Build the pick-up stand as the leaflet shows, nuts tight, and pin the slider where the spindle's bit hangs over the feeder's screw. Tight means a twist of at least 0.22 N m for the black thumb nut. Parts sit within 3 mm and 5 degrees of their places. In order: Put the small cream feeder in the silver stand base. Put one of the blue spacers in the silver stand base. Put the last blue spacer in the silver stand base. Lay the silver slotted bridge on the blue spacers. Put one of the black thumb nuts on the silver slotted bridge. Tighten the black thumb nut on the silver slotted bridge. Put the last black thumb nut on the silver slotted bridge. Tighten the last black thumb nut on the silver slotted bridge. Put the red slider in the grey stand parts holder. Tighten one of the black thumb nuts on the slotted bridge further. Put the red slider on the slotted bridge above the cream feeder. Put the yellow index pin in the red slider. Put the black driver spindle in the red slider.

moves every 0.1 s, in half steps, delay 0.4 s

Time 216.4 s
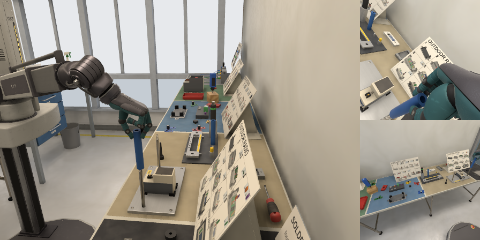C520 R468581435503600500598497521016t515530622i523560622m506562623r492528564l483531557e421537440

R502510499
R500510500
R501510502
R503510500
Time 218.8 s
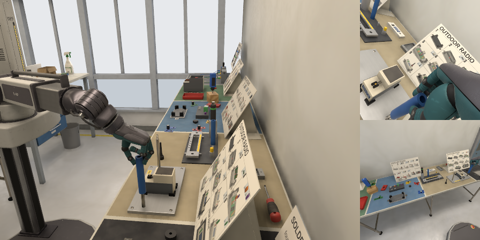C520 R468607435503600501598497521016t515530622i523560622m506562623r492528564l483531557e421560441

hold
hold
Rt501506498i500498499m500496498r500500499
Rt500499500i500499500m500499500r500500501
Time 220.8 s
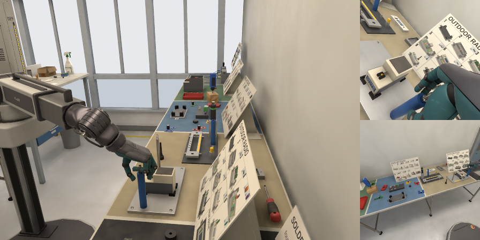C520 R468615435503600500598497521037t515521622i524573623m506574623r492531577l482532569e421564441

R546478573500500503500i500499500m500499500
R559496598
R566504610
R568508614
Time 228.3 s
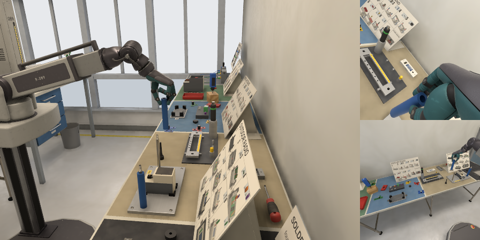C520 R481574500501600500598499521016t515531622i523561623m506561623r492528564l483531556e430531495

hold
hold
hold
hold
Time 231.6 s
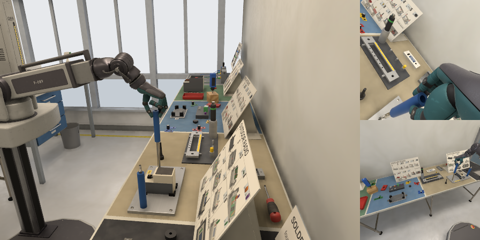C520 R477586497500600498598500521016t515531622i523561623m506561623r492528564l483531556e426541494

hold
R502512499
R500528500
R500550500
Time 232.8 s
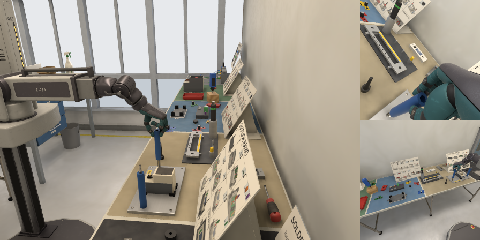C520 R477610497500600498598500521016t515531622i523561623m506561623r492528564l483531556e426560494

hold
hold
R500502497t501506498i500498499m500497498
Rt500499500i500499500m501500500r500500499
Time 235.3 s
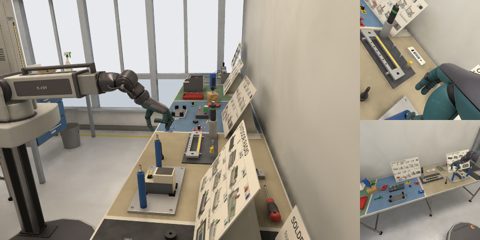C520 R484603506500600499599500515054t515513622i524582623m506582623r491531578l482532570e431554501

R575556603502516499500
R575556603502516499500
R576556601502518499500
R569550591500516497500
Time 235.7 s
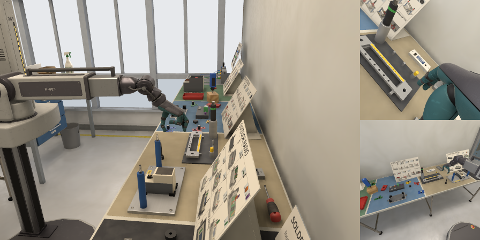C520 R497613525499600499600501504074t515503622i524592622m506592623r491531578l482532570e445563520

R556542576500512497500
R537528549502508499500
R518514522502504499500
hold
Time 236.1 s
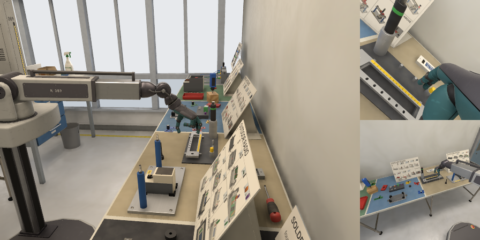C520 R513624546499600500600501492075t515503622i524592622m506593623r491531578l482532570e460572540

hold
hold
hold
R500520497
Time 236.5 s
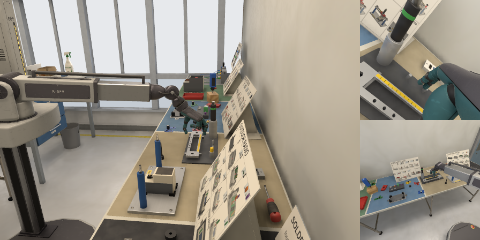C520 R518628552500600500599500489075t515502622i524592622m506593623r491531578l482532570e465576547

R499542498
R499556498
R499558498t500502500i500499500m500499500
R500546497m500500499
R500530497t500508500i500496501m500496500r500500498l501500499
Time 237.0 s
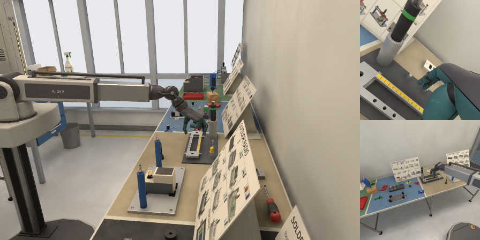C520 R518631552500600500599500489075t515502622i524592622m506593623r491531578l482532570e465579547

R500512497t500501500i500499500m500499500r500500499l500500501
Rm500498500
hold
Rt500502500i500496500m500497500
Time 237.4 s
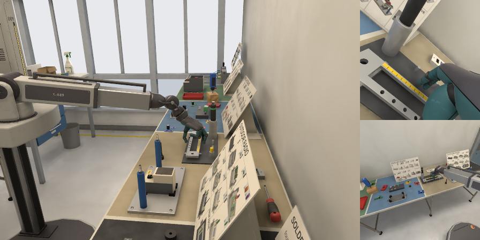C520 R518641553500600500599500489073t515504622i524591622m506592623r491531578l482532570e465588547

Rt500504500m500495500
R502500499t500504500i500495500m500495500
Rt500503500i500494500m500495500
Rt500503500i500493500m500495500
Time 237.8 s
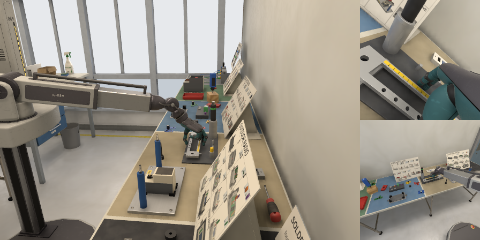C520 R517642552500600500599500489069t515506622i524589623m506589623r491531578l482532570e465588547

Ri500494500m500495500
Rt500498500i500499500m500495500
Rm500495500
Rt500506499i500497500m500498499l501500500
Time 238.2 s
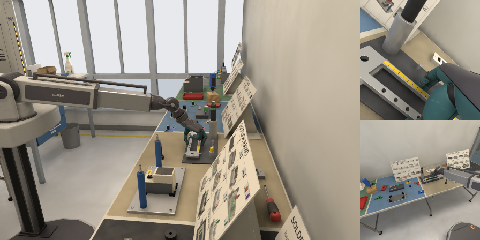C520 R518642553500600500599500489057t515510622i524582623m506583623r491531578l482532571e465588547

R499500498t501515499i499492500m500495499r500499496l501500497
Rt501522497i499489500m500490498l502499496
Rt501521496i499488499m500488497r500499496
Rt501522496i499486499m500487497r500499496l502500496
R499486496r500499496l502500496
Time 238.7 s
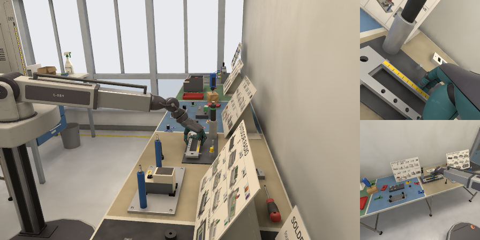C520 R518643553500600500599500489055t515510622i524580623m506580623r491531578l482532570e465588547

R498464494r500499496l501499496
R491438477r500499496l501499496
R477416450
R464410428r500499496l501500497
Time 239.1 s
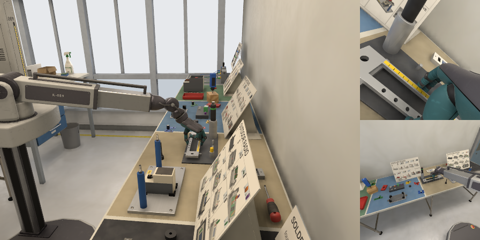C520 R517642552500600500599500489053t515512622i524579623m507579623r492530572l483531564e465587547

R457414415
R455418409r500500496
R456422406l500501499
R452428401
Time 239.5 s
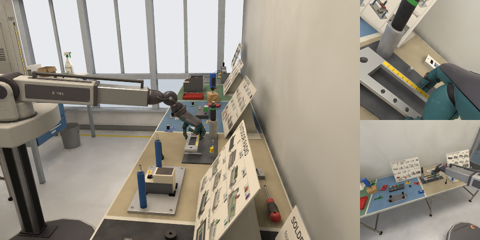C520 R513627544500600500599500489053t515511623i524579623m507579623r492529569l484530560e460574539

R450432398r500500497l500501499
R449438396
R448446395
R446454392
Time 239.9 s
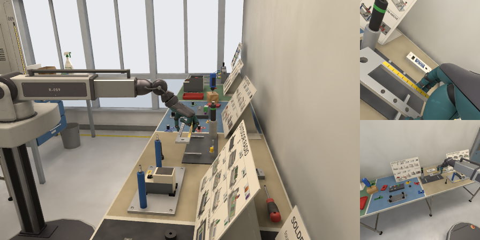C520 R505612527501600500599500489053t515511623i524579623m507579623r492529566l483530557e450561523

R446464389
R445474384
R444482383
R444494386
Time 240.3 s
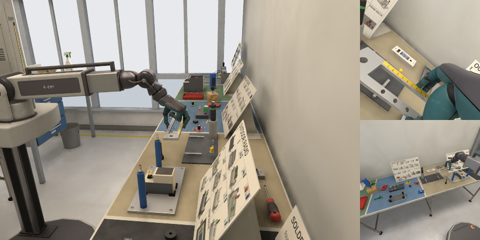C520 R493600506501600501599499489053t515511623i524579623m507579623r492529564l483531556e439551505

R446506392
R455522409
R470538440
R485538469
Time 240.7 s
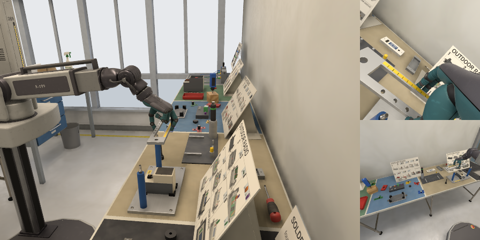C520 R481595482501600501599499489053t515511623i524579623m507579623r492529564l483531556e428549486

R496520488
hold
hold
hold
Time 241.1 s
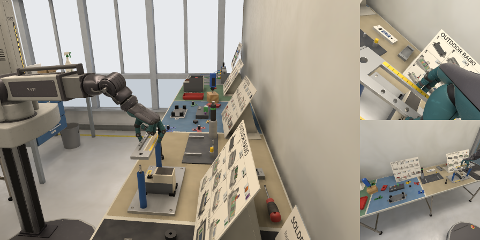C520 R473601466501600501599500489053t515511623i524579623m507579623r492529564l483531556e422554475

hold
hold
R503500500501500502500
R506502501504502502500
R504506499
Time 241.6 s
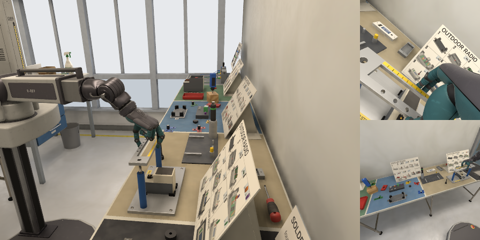C520 R472603465500600500599500489053t515511623i524579623m507579623r492529564l483531556e422554475

R502508499
R500510500t502523495
R500510500
R502508499
R502508499
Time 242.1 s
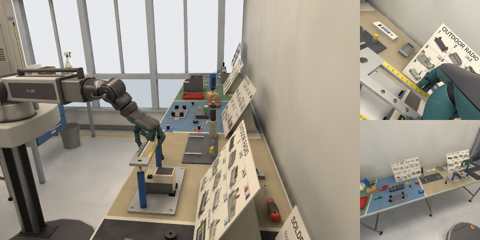C520 R473604465499600502599501488053t515511623i524579623m507579623r492529564l483531556e423555474

R502510499
R500510500
R500508500
R502508499
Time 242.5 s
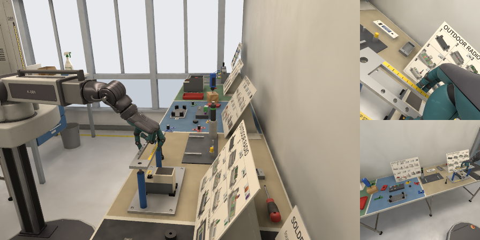C520 R473606465499600502599501488052t515512623i524579623m507579623r492529564l483531556e423557474

R502508499
R502510499
R500510500
R500508500
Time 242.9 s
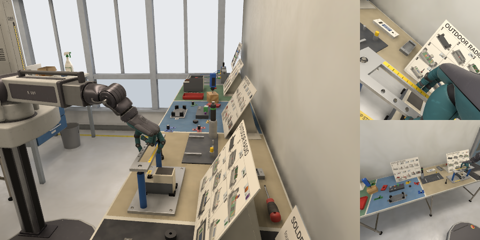C520 R473608465499600502599501488052t515512623i524579623m507579623r492529564l483531556e423559474

R500508500
R502508499
R502506499
hold
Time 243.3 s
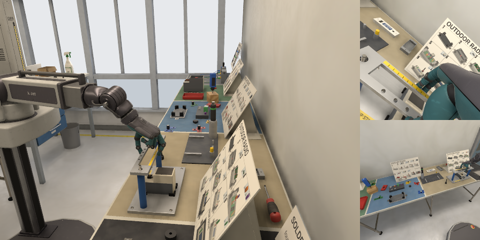C520 R473611465499600502599501488052t515512623i524579623m507579623r492529564l483531556e422561475

R502500499
hold
Ri499487499m499488498
hold
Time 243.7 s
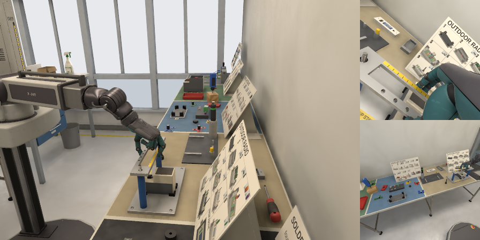C520 R473611465499600502599501488052t515512623i524579623m507579623r492529564l483531556e423562474

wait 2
Rt501519496i499489499m499490498
Rt501508499i500495500m500496499
Rt500499500i500501500m501500500r500500501
Rm500501500r500500501
Rt500499500i500501500r500500499
Rm500501500r500500499
Rt500498500i500502500m500502500
Rt500495499i500506500m500507500r500500503l500500502
Rt500495499i500507500m500508500r500499505l499500505
Rt500498500m500505500r499502509l499500510
Rm500502500r499502508l499501507
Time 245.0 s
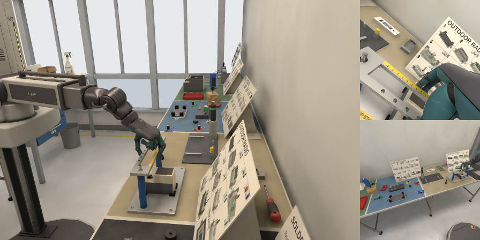C520 R473611465499600502599501488058t515509623i524582623m506582623r492528565l483531556e423561474

R500480500t500498500i500504499m500504500r499503507l500501507
R502456499t500497500i500505499m500505500l500501505
R508440480500498500500l500501504
R515438455r500500501
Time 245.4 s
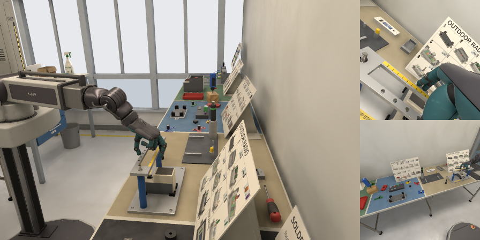C520 R473611465499600502599501488069t515505622i524588623m506589623r492530573l482531565e423561474

R526454423500494500500l500500502
R534474395500492500500
R539498379500492500500
R538518377500492500500
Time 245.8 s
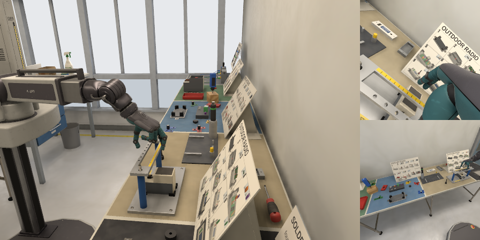C520 R474600461499600502599501489076t515502622i524593622m506593623r491531578l482532569e424552471

R536540381499492498500
R535554387497492500500
R534568395497494500500
R531578402499494498500
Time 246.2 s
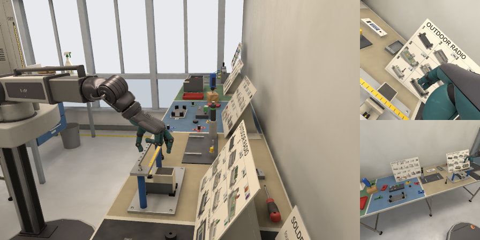C520 R481599438499600502600501495077t515502622i524593622m506593623r491531578l482532571e433551448

R528588412499494498500
R525594424497494500500
R517588444
R511576468
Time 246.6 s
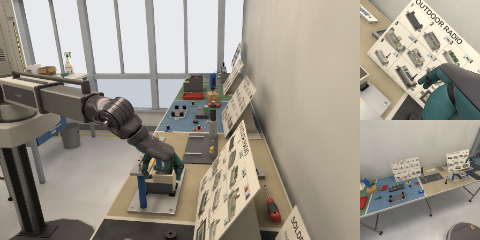C520 R489614413499600502600501501077t515502622i524593622m506593623r491531578l482532571e441562426

R504548488499500498500
R500520497
hold
hold
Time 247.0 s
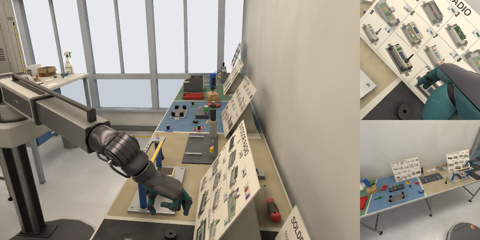C520 R492632402499600501600501503077t515502622i524593622m506593623r491531578l482532571e446577414

hold
hold
R501498502
hold
R501500502
